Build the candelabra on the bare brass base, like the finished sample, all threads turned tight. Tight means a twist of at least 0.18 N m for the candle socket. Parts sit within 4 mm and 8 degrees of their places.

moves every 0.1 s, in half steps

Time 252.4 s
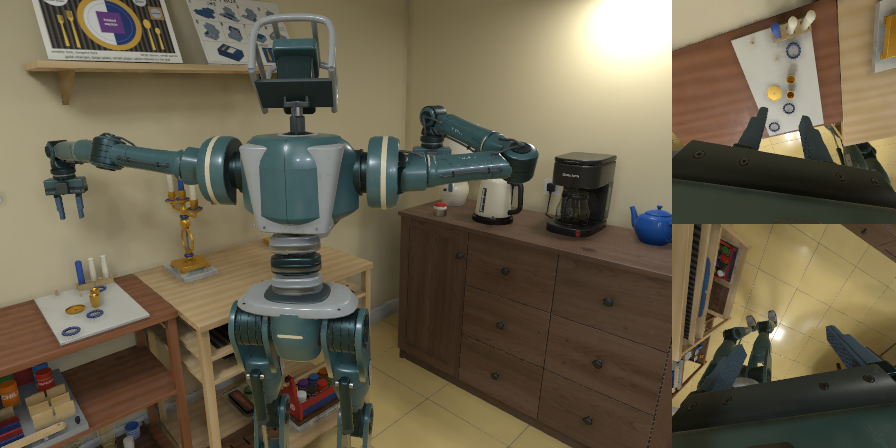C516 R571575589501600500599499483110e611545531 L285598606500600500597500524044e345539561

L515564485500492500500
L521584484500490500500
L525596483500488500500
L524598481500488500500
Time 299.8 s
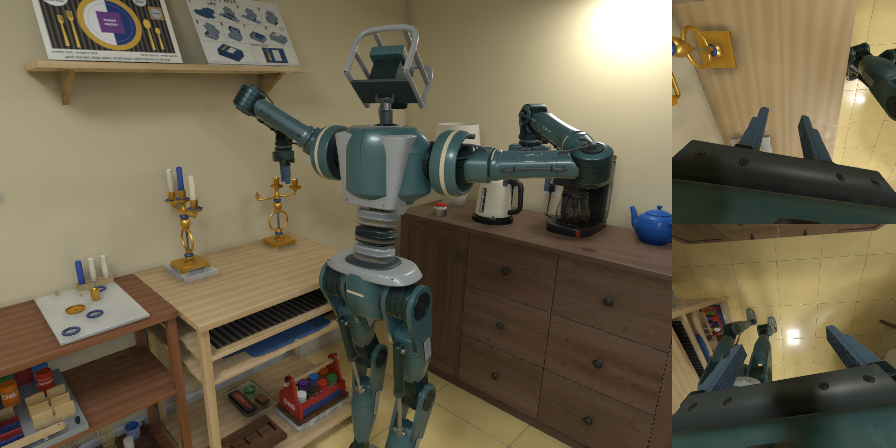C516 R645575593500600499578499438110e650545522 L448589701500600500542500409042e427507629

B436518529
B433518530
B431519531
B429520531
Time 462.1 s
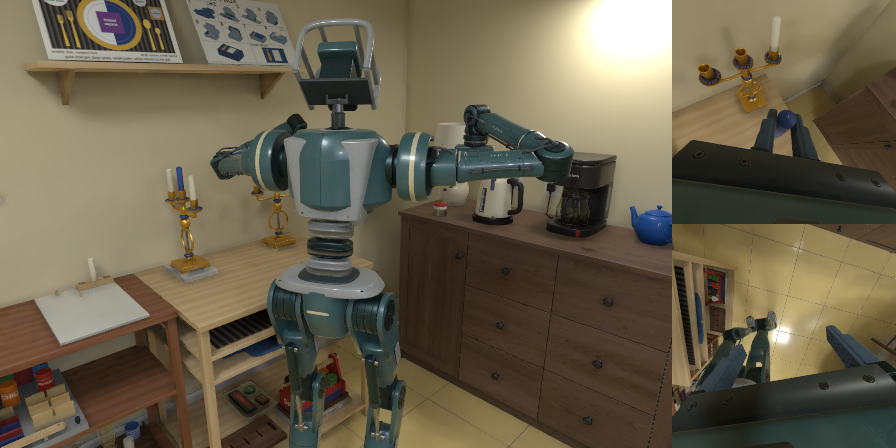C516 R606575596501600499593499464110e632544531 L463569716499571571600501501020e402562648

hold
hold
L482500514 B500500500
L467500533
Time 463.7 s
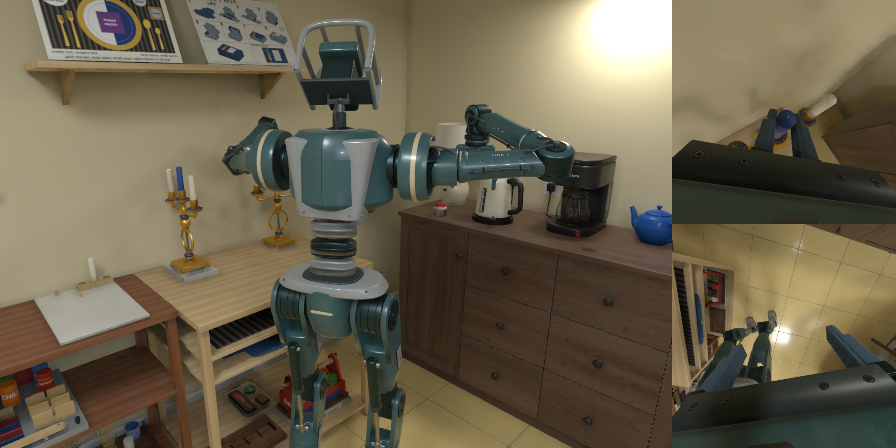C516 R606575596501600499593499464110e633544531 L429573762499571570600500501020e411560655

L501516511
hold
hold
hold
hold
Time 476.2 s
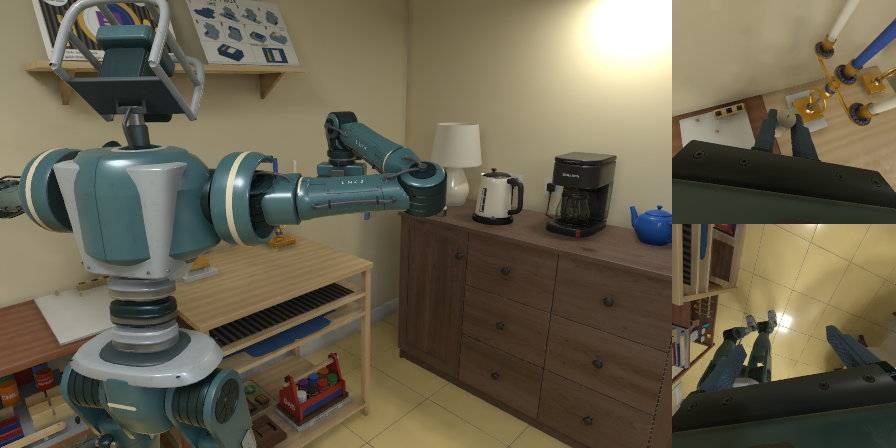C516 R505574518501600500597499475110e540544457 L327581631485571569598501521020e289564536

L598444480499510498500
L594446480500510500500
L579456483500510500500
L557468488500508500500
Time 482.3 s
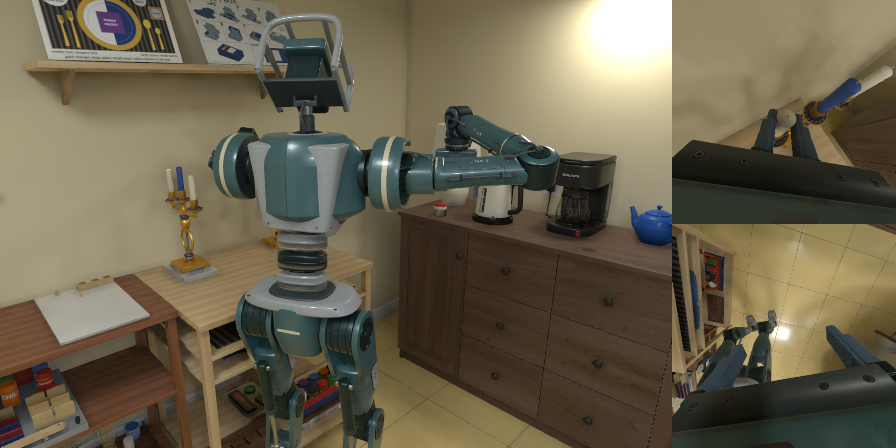C516 R586575573501600499593499464110e614544509 L410582748499572570600501501020e404559637

L500522500
L502518499
L502512499
L500504500
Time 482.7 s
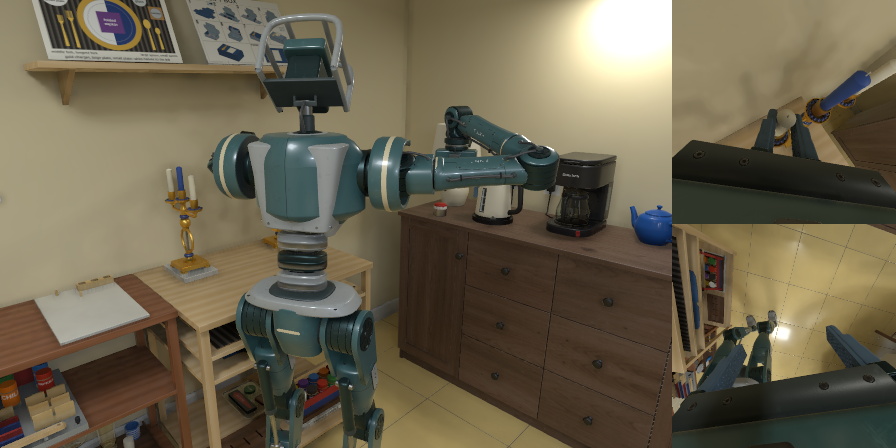C516 R586575573501600499593499464110e614544509 L410586748499571570600501501020e403561636

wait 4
L500502500
hold
hold
L499502498500500500513
hold
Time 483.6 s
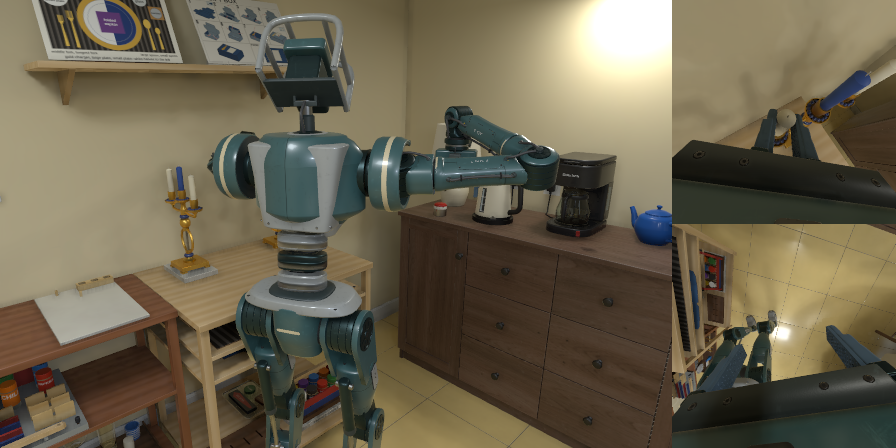C516 R586575573501600499593499464110e614544509 L410586748499571570600501501020e403561636

hold
hold
hold
hold
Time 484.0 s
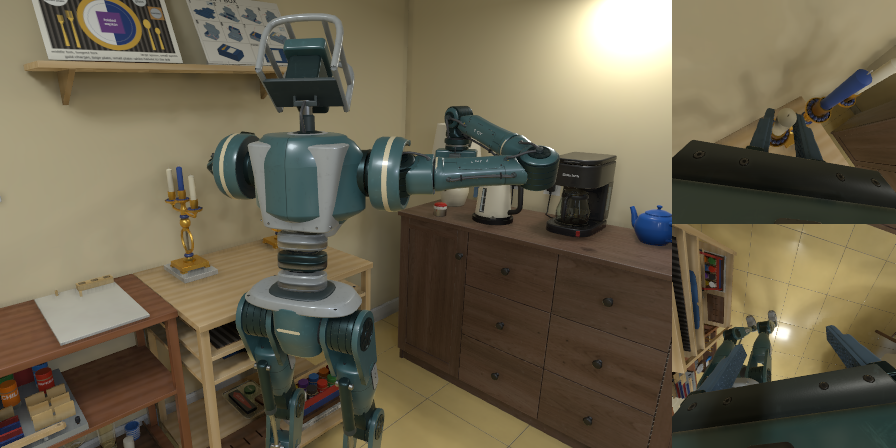C516 R586575573501600499593499464110e614544509 L410586748499571570600501501032e403562636

hold
L501498502
L501488502
L502470499
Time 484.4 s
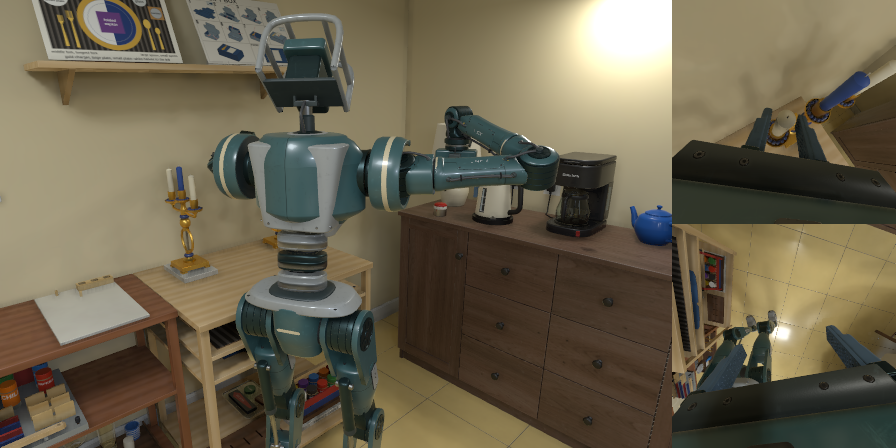C516 R586575573501600499593499464110e614544509 L410584748499571570600501501033e403561636

L509454491
L518442479
L532448463
L550470445
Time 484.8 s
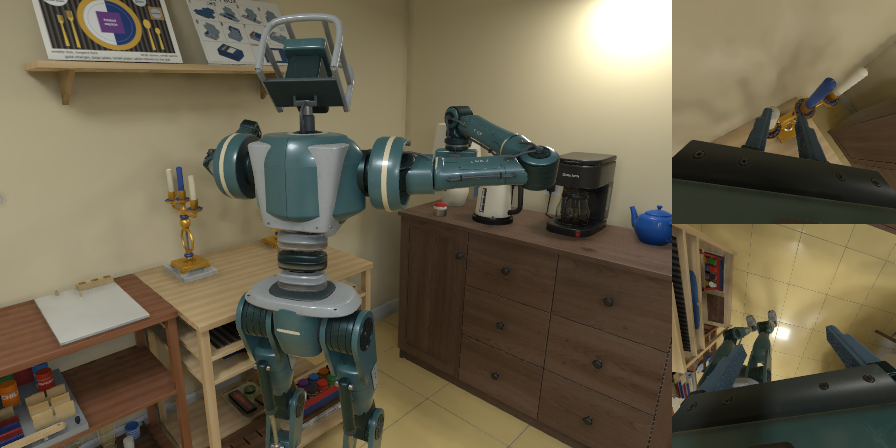C516 R586575573501600499593499464110e614544509 L415574742499571570600501501033e400559635

L563492431
L570498423
L570502423
L566502427
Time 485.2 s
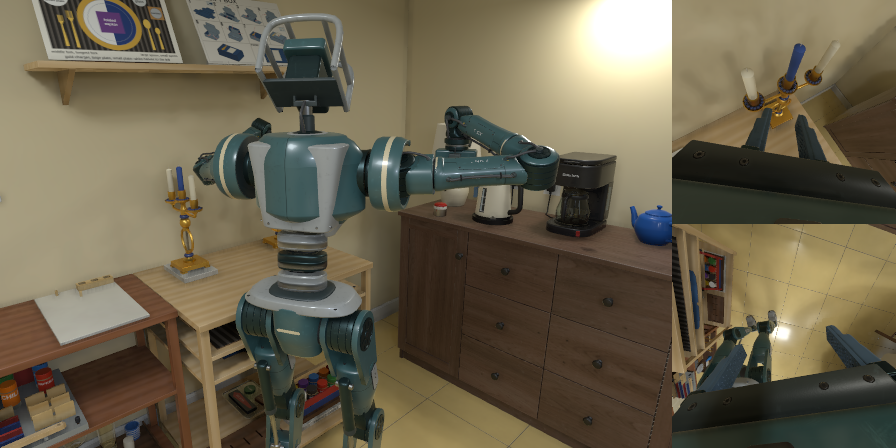C516 R586575573501600499593499464110e614544509 L429573726498571570600501501033e392563631

L554502440
L540502456
L525502474
hold
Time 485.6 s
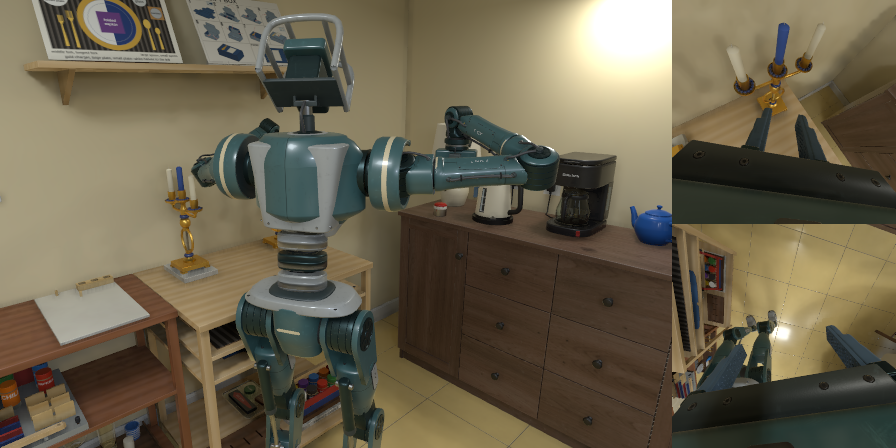C516 R586575573501600499593499464110e614544509 L437573718499571570600501501033e391565630

hold
hold
hold
hold
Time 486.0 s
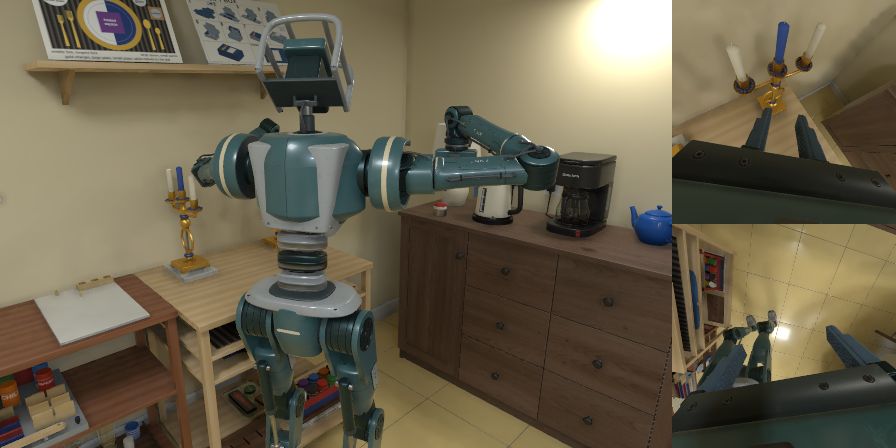C516 R586575573501600499593499464110e614544509 L437573718499571570600501501033e391565630

hold
hold
hold
hold
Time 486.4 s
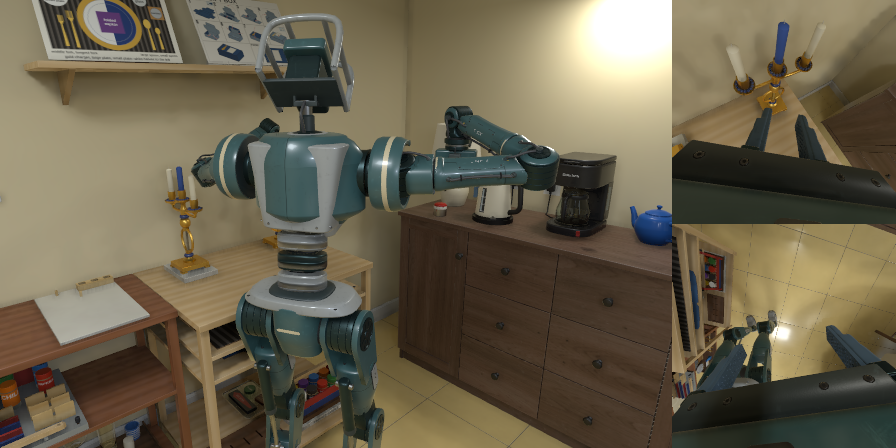C516 R586575573501600499593499464110e614544509 L437573718499571570600501501033e391565630

done
